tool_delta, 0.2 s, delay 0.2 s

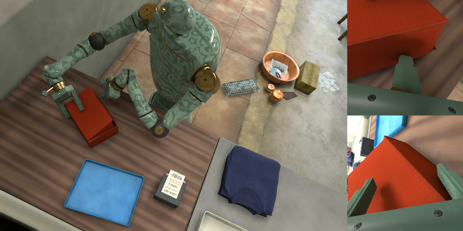R -298 1133 604, 54 46 -70, -70 71 -7, 100. L -176 1115 696, -60 79 -10, -16 -1 99, 0. Base. Camera 1226, 15 86 48, 98 -18 0

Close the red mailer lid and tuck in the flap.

R503501500500500505500 L502500500500500500504 B500500500
